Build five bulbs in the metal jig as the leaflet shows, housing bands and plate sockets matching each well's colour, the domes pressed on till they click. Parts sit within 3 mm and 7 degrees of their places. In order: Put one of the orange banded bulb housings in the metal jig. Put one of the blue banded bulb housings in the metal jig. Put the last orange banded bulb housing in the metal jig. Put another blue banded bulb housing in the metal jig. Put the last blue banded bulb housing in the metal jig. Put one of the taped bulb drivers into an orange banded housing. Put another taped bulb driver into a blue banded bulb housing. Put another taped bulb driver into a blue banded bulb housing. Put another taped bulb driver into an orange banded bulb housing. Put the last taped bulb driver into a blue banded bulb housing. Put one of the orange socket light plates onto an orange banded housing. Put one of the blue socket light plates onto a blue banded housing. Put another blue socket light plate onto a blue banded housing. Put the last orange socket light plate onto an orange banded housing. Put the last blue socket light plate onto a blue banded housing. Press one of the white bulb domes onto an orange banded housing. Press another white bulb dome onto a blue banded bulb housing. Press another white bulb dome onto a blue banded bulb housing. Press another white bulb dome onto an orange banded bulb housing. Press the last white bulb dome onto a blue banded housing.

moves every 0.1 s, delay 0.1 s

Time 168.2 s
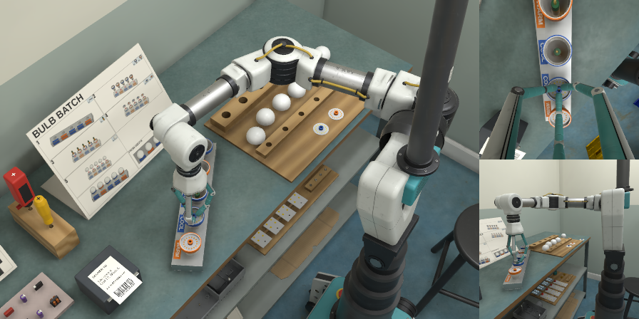C552 R467851478500600500582500443010t500489700i510505700m490506700e524779547

hold
Rt500504499i496497499m504497499
Rt500501500i500500501m500500501
Rt500499500i501500500m499500500
Rt500498500i502501500m498501500
Rt500498499i502501499
Rt500497500i503501500m497501500
Rt500497500i504502500m496502500
Ri502501500m496502500
R501494499i502501500m497502500
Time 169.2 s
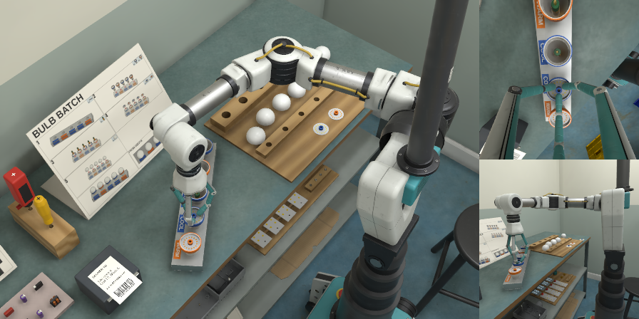C552 R467851478500600500582500443018t500485699i514507699m486507699e524779547

R502483500t500499500m498501500
R510478508500502500500t500499500m500500501
R525481522500505500500m501500500
R538491536500507500500i500501500m501500500
R546498545500509500500
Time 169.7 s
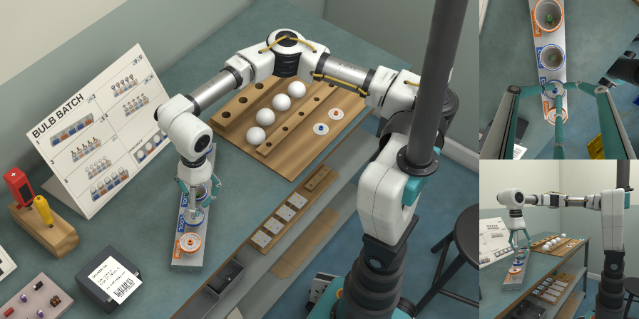C552 R474845484500600500579500439021t500483699i515508699m485508699e528775555

R549502547500509499500
R550504547500509499500
R550505547500509499500
R550506546500510499500
R550505546500510499500e552503545
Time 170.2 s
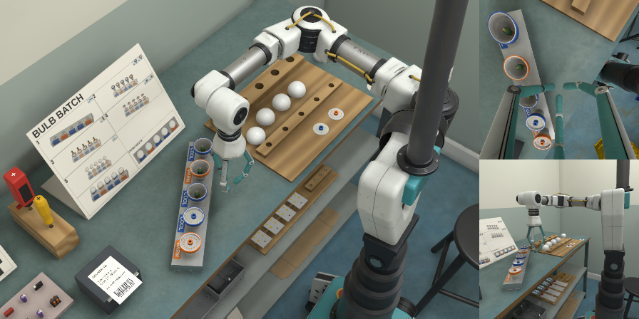C552 R495847505499600499570500429021t500483699i515508699m485508699e546777578

R550505546500510498500e555502541
R550505546500509499500
R549505546500509499500
R549505546501509499500
R549504546501509499500
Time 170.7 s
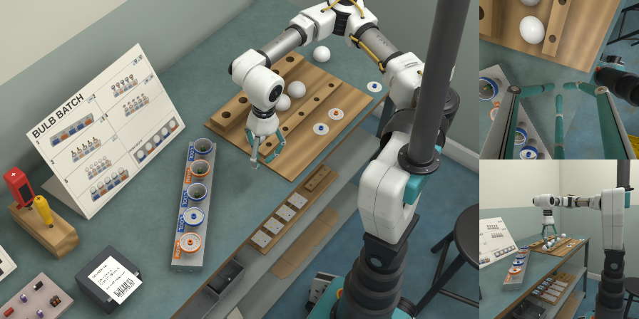C552 R516850526499600499559500419021t500483699i515508699m485508699e572778595

R549504546501509499500
R550505546500510499500
R549505546500510499500e581502515
R549505547500510499500
R549504546501509499500
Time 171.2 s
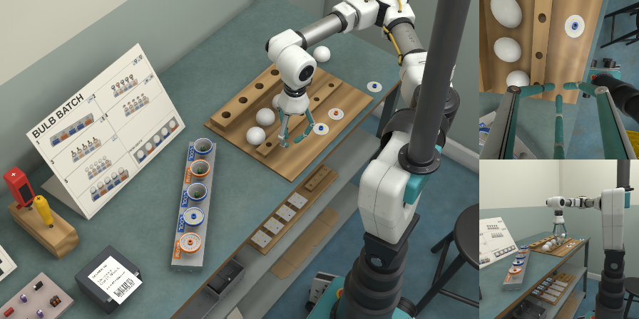C552 R537852547500600499547499412021t500483699i515508699m485508699e605780604

R550504546501509499500
R548505544501509499500
R543506540501509499500
R533508530500507499500
R520510518
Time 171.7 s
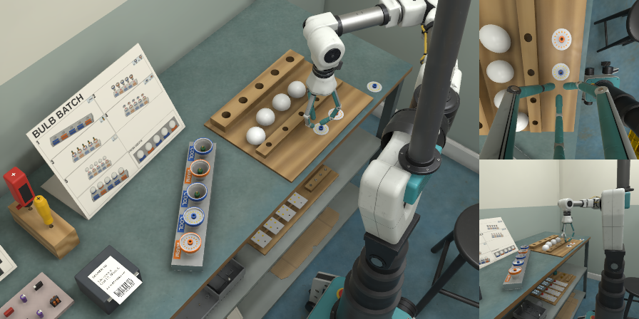C552 R556855566500600499535499406021t500483699i515508699m485508699e637782601

R510510508
R503507503
R501503500501500500500
hold
hold
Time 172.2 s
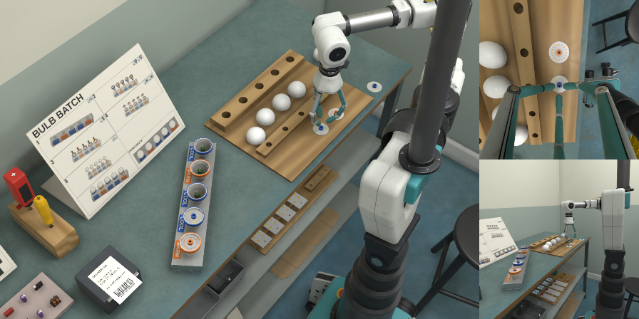C552 R558858569500600500534499406021t500483699i515508699m485508699e641782600

hold
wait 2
R500509498
R500518498
R501523498
R501519498
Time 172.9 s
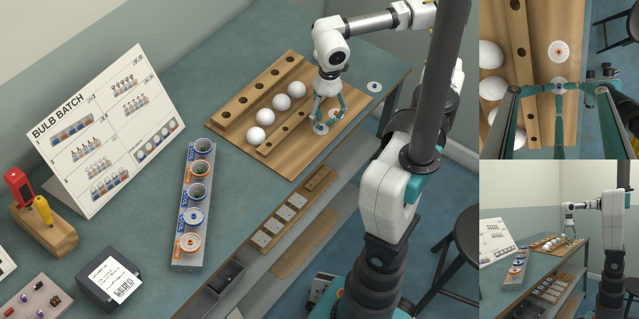C552 R558863569501600500534499406021t500483699i515508699m485508699e640784600

R500511498
R500505498
hold
hold
Rt500504501i497498501m503498501
hold
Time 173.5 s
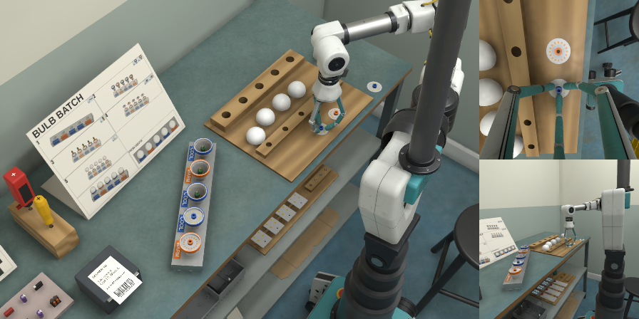C552 R558866568500600500534500406020t500484699i514508699m486508699e640784600

Rt500505500i496498500m504498500
Rt500506500i495497500m505497500
Rt500506500i495497500m505497500
Rt500506500i500499500m500499500
Rt500505498i495497498m505497498
Rt500508496i490494495m510494495
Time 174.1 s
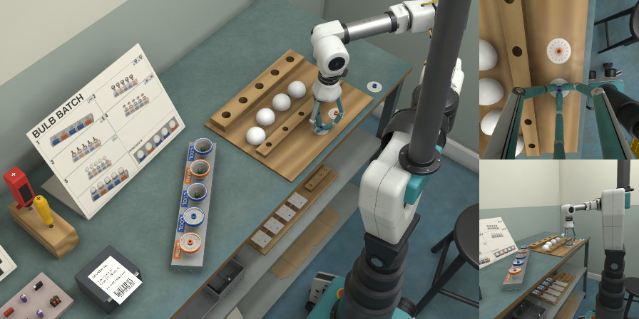C552 R558866568500600500534500406011t500489701i511507700m489506700e640784600

Rt500507497
Rm509495496
Ri491495497m509496497
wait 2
R497493495500499500500
R490486490500498500500e487494503
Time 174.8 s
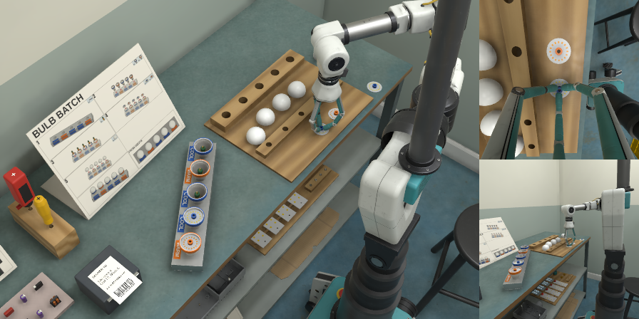C552 R558866568500600500534500406009t500490699i510506699m490505699e640784600

R475482480500496500500
R462484470500494500500
R452487462500492500500t500506498m510497497
R448487459500492500500
R448487458500491500500e425496502
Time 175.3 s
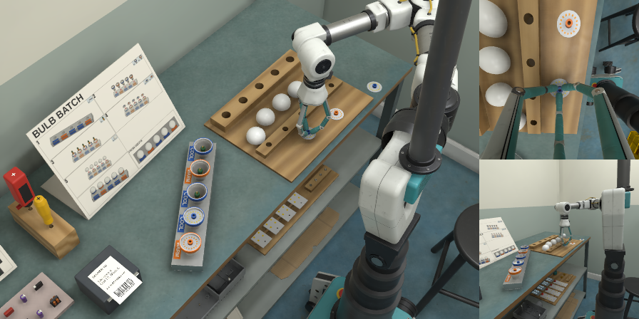C552 R543860556500600500542500409009t500490699i510506700m491506699e616783604

R448487458500491500500m509496497
R448487458500491501500
R448487458500492501500
R448487459500492501500
R449487459500491500500e435494479
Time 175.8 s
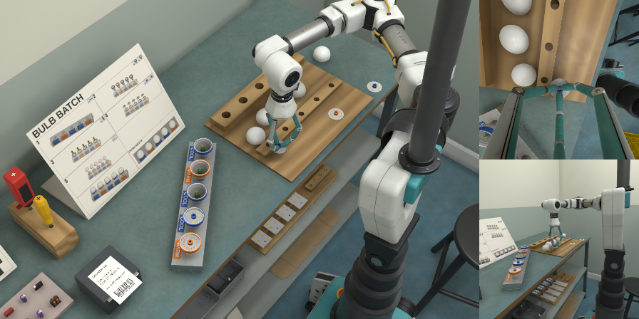C552 R520855539501600500554500416009t500490699i510506700m491506699e583781600

R449488458500491500500e438493476
R448487458500491501500
R448488458500491501500
R448487459499492501500
R448487459500492501500
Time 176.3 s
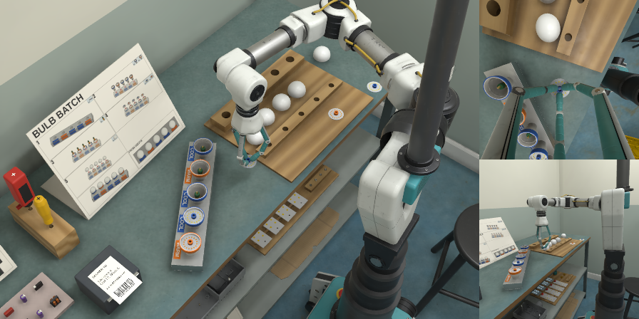C552 R498850521501600500564499423009t500490699i510506700m491506699e557778587

R448487459500492501500
R448487458500491501500
R449488459500491501500
R453489462500491501500
R460492467500493501500t500505498i489496496
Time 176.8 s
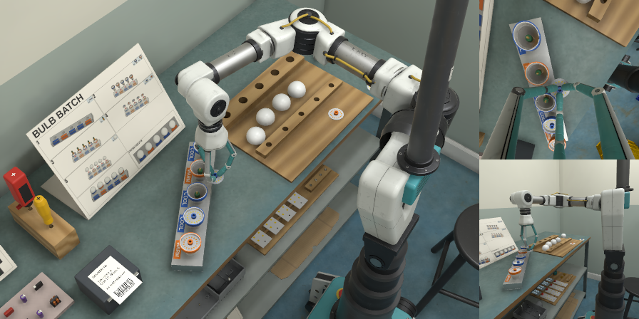C552 R476845504501600500574499432009t500490699i510506700m491506699e537776568

R473498477500495501500
R484504486
R493506494
hold
R500502498500500501500
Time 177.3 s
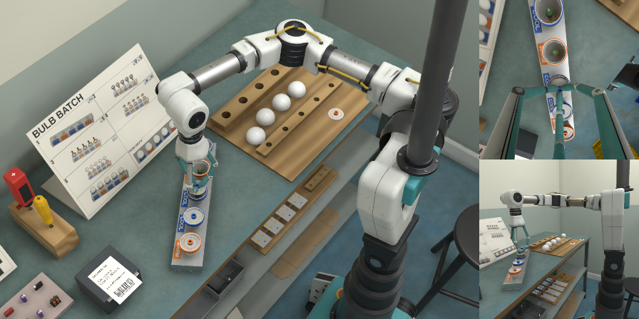C552 R468846498501600500577499436009t500491699i510507700m491506699e531776560

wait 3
R500499499
hold
hold
R500504499
R500508499
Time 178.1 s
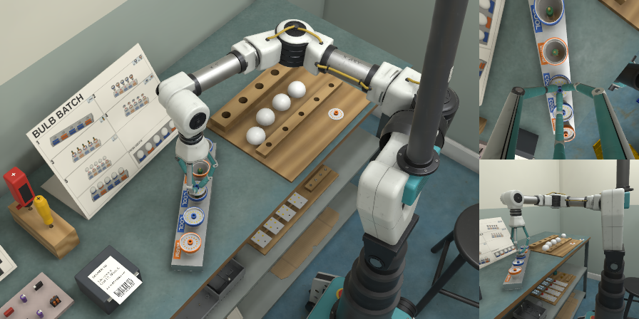C552 R468846498500600500577500436009t500491699i510507700m491506699e531776560

R500511499
R500510499
R500509498
R500507498
hold
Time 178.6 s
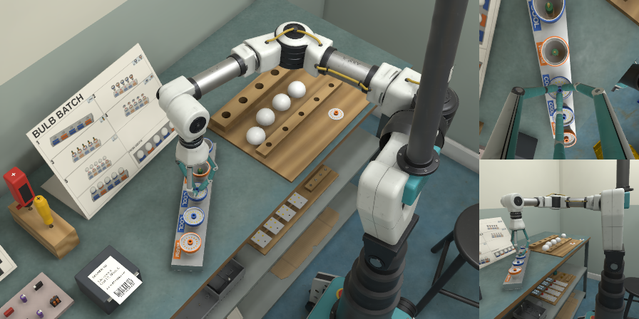C552 R468850498500600500577499436009t500491699i510507700m491506699e531779560

R500502499
hold
Rt500504499i489494496m509497497
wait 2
Rt500502499i495497498m505498498
Rt500501500i500501500m500499500
Rt500499500i501501500m499500500
Rt500498500i501501500m498501500
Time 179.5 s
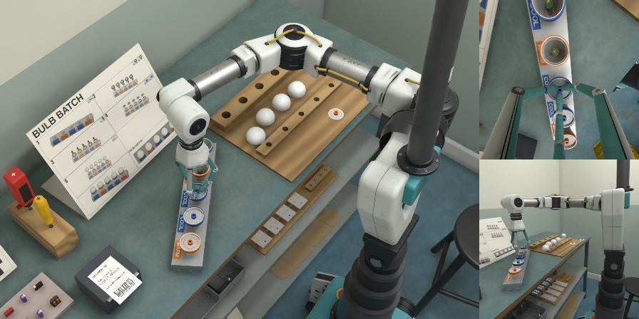C552 R468851498500600500577500436012t500488699i511507699m489507699e531779560

Rt500498500i502501500
Rt500497500i503502500m497502500
Rt500495500i504503500m496503500
Ri504503500
Rt500496500m497502501
Ri502501501
R501494499i502501501
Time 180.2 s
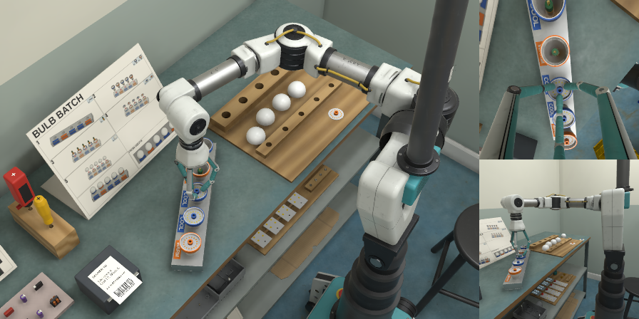C552 R468851498500600500577500436021t500483699i515510699m487509699e531779560

R502484499t500499500i500499500m500499500
R510478506500502500500t500505499i494495498m506495498
R525480518500504500500t500507498i492494497m509494497
R539489530500507500500t500499501i501500501m498501501
R548497538500508500500
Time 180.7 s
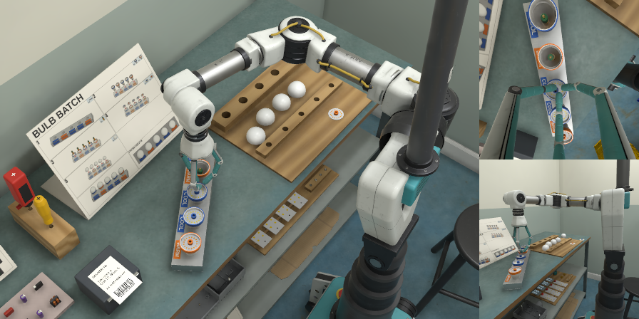C552 R474845503500600500574500433010t500487698i510506698m491505698e537776568

R551502540500509499500
R552504541500510499500
R552505540500510499500e550501541
R552505540500509499500
R552504540501509499500
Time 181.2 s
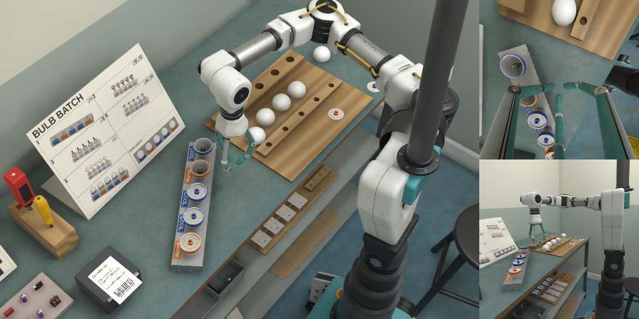C552 R496847522499600499564500423021t500483700i515508700m486508700e557777587

R552504540500509499500
R552504540500509499500
R552504540500509499500
R552504540501509499500
R551504540501510499500
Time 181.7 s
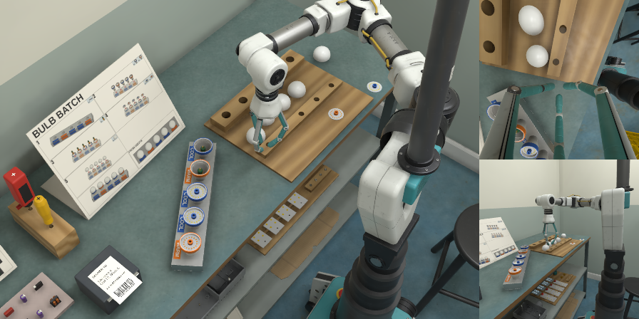C552 R518849540499600499553500415021t500483700i515508700m485508700e584779600

R551504540500510499500
R552504540500509499500e576502509
R552505540500509499500e578501504
R552504540500509499500
R551504540500509499500
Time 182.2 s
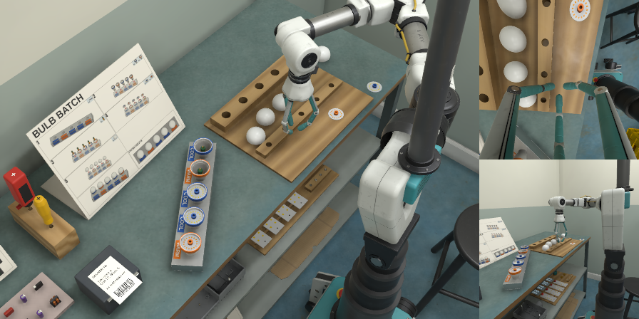C552 R540851558500600499540499408021t500483700i515508700m485508700e616780604

R552504540501509499500
R552504540501510499500
R552504540501510499500
R549505538501509500500
R544506534500508500500
